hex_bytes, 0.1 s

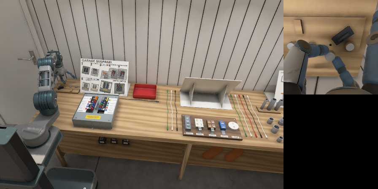R -690 1066 1424, 0 100 1, -65 0 76, 17, tips 0 -18 156, 109 0 150, 0 18 156, -104 0 153. Base. Camera 1939, 1 65 76, 100 -1 0

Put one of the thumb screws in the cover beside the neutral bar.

800800800800800800FC4800800800800800800800800800813800809800800800
